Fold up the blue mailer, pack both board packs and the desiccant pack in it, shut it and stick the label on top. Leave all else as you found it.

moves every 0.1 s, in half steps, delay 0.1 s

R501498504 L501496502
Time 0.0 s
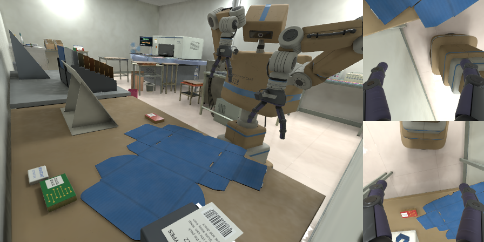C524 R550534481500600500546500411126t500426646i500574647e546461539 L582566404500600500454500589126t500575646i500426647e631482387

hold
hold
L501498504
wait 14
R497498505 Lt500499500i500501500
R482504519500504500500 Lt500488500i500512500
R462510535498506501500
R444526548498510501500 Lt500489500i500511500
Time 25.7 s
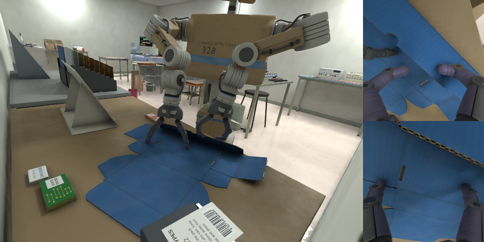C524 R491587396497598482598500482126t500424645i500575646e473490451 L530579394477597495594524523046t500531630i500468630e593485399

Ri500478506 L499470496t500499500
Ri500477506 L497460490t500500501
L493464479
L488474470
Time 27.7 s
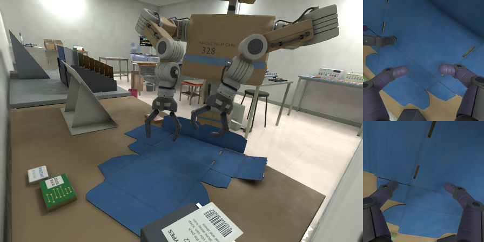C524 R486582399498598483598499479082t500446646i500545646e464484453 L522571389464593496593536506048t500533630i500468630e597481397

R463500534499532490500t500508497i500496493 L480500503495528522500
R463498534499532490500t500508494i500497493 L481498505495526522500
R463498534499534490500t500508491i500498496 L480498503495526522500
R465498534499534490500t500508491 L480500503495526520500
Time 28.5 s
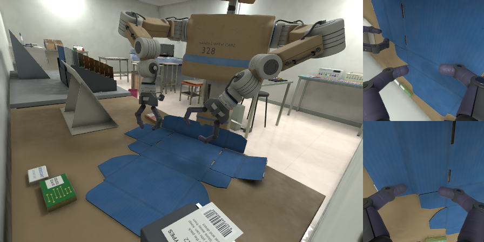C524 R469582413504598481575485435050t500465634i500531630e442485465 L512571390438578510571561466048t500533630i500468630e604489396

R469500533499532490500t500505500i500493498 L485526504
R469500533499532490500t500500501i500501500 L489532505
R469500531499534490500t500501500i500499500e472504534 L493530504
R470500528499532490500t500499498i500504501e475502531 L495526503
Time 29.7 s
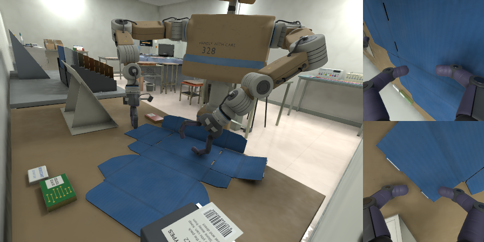C524 R453588426509597477534475409047t500468630i500531631e427491484 L509584390437577511569562461041t500526627i500468630e598499399

R505510497 L498524507506502507500t500510505
R509504494 Lt500511505
R513504493 Lt500513506
R514504490 Lt500514506
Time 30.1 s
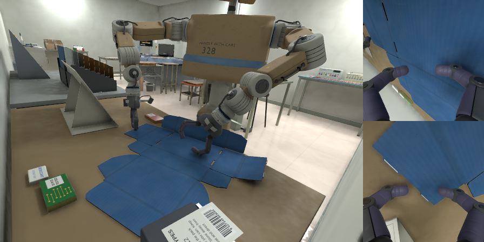C524 R454590425508597478534476409047t500468629i500531631e428493482 L509584390438578511569561461042t500527628i500468630e597499399

R514504490 Lt500515506
R512502491t500500502
Rt500500502 Lt500514504
Lt500513503
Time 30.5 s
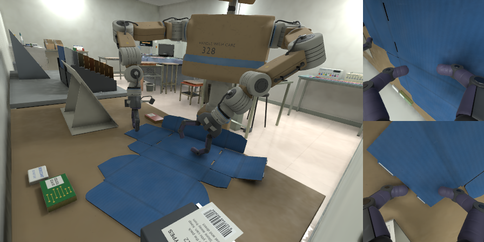C524 R455590424508597478534477409048t500467629i500531631e429493481 L508584390438578510569560461044t500529630i500468630e596499399

Rt500501502
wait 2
R509500496t500502503 L503524503t500511503
R511496495
R511492495t500503502 L503522503
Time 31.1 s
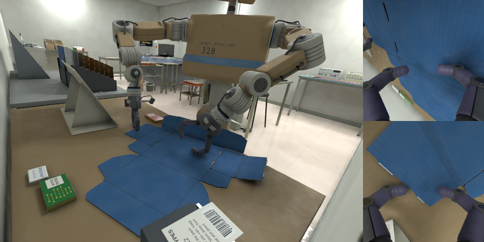C524 R455589424508597478534477409049t500466630i500531631e429493480 L508584390438578511570560461045t500530629i500468630e596499399

R511486495
R513478495
R514472492t500505499
R518468491499502498500t500506499 Lt500510503
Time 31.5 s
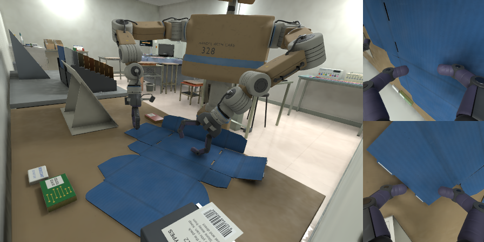C524 R456587424508597478534476409051t500464633i500531631e429491481 L508584390438578511569561461045t500530629i500468630e597499399

R522464488t500507498
R528464487t500508498
R531468484t500509498e509480485 Lt500509503
R532472481
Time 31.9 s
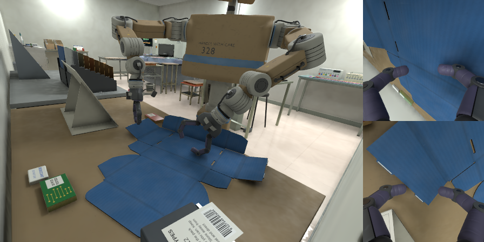C524 R458580423508597478534477409051t500463633i500531631e429488480 L508584390438578511569561461046t500531629i500468630e597499399

R532478481t500510499 Lt500508503
R531486484t500511499
R524492488 Lt500507503
R507488496t500510501
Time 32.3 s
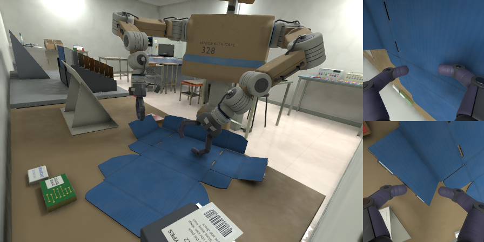C524 R461576421508597479534478409049t500466631i500531631e431485477 L508584390438578511569561461046t500531629i500468630e597499399

R490482501 Lt500507503
R477488477t500503500 Lt500507502
R475496444t500495499
R475506413t500494498 Lt500507503
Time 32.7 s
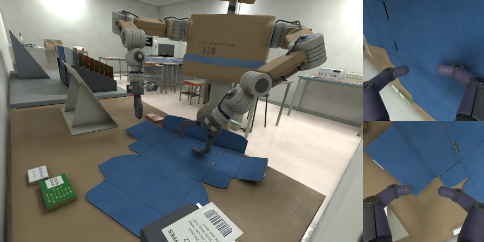C524 R459573417509597478534476409041t500474632i500531631e430484478 L509584389438578511569561461045t500529629i500468630e597499399

R476518399t500495499
R490536406
R508552421
R516556450
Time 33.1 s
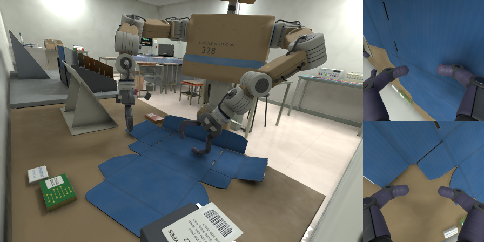C524 R456580398509597478533476409047t500468630i500531631e443488464 L509584389438578511569561461044t500529629i500468630e597499399

R514552474 L500522508
R508538490
R505524497
R506510498
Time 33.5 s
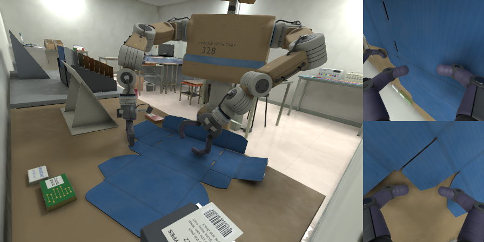C524 R458589392509597478533476409047t500468630i500531631e457497458 L509584389438578511569561461044t500529629i500468630e597499399

R508504498
R511504495t500499501
R514504492
R513504495
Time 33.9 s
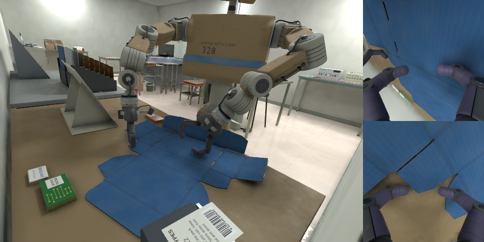C524 R459590391508597478534476409047t500468629i500531631e459498456 L509584389438578511569561461044t500529629i500468630e597499399

R511504495
R512504497
hold
hold
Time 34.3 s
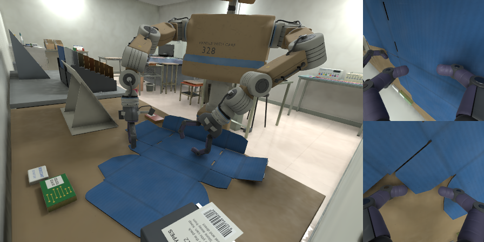C524 R460590391508597478534477409049t500466629i500531631e462498455 L509584389438578511569561461044t500529629i500468630e597499399

R510500499t500502502
R510496499
R510490499
R510486499t500503501
R512478497t500504500
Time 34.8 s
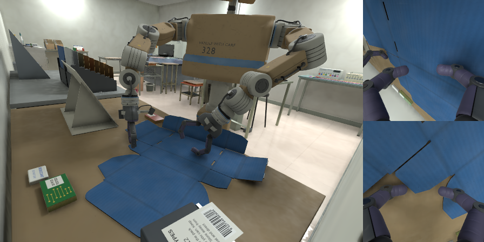C524 R460589390508597478534477409050t500465631i500531631e461497456 L509584389438578511569560461044t500529629i500468630e597499399

R514472496t500505499
R517468494t500506499
R521468493
R523474492t500507498
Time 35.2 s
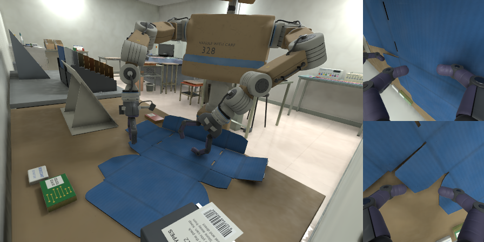C524 R461584390508597478534476409051t500464632i500531631e459494456 L509584389438578510569560461044t500529629i500468630e597499399

R523480492t500508498
R521488493t500508499
R517490494e503488497
R505492503t500508500e485488506
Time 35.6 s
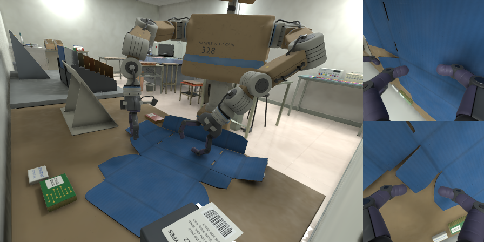C524 R462580389508597478534477409050t500465631i500531631e459492455 L509584389438578510569560461044t500529629i500468630e597499399

R491496513498498499500
R483520515498482499500t500506500
R481542513500466500500t500500499 Lt500507504
R490534509500474500500t500496499
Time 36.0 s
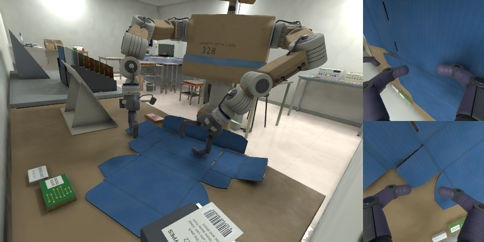C524 R461581391510597478539476411042t500473631i500531631e455491457 L509584389438578511569561461044t500528629i500468630e597499399

R497510505498490501500t500495499
hold
Lt500508503
R502502501500498500500t500503500i500495500 Lt500509503
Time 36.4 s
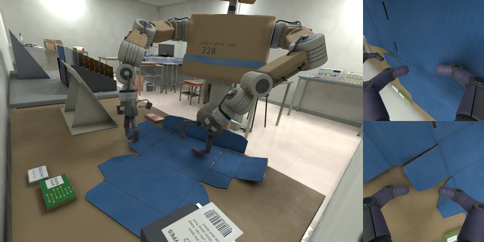C524 R459585392512597479549476416047t500468630i500531631e456494457 L509584389438578511569561461043t500528629i500468630e597499399

R504516499502490499500
R510528497502480499500i500495500
R521520493500474500500t500506500i500495500
R531508492497474503500i500495500
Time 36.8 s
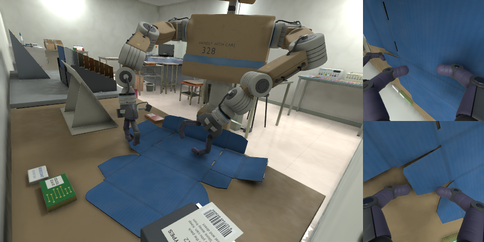C524 R460588391514597481555476420040t500471630i500527631e461497455 L509584389438578511569561461044t500529629i500468630e597499399

R524498498489478513500i500495500
R514492507481482523500t500503500i500495500e434480525
R508484508477482529500t500503500i500495500e430482533
R511472503483478523500i500495500
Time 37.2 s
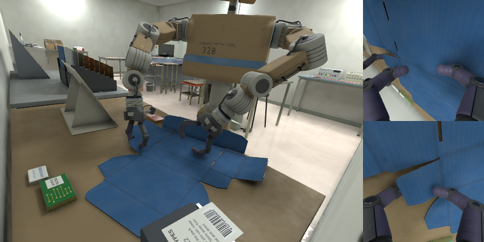C524 R465589391509597476569477432029t500476631i500522631e458496457 L509584389438578511569561461044t500529629i500468630e597499399

R518468497493476514500t500498499i500495500
R523468492498478509500i500495500
R524472490499484504500i500495500
R520476491501492502500i500495500
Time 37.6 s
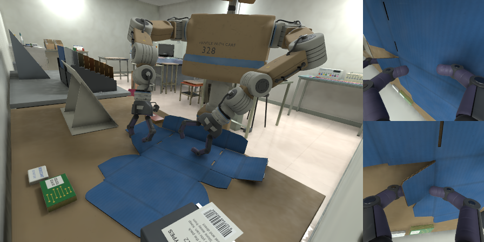C524 R468584390501595469582481446025t500475630i500516631e453491458 L509584389438578511569561461044t500529629i500468630e597499399

R519482493i500495500
R517488494i500495500
R513492495i500495500
R507494496i500495500 Lt500509503
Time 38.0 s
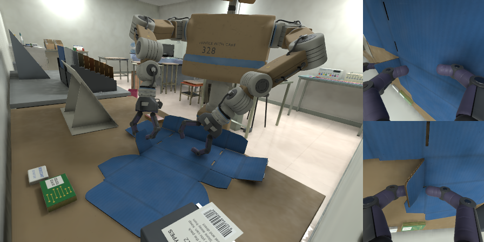C524 R472580388501595469584482449020t500474630i500510631e456489457 L509584389438578511569561461044t500529629i500468630e597499399

R504496499t500503500i500497500
R502498499t500507499i500497498
R502498499t500510497i500493495
R502498499t500511495i500489491
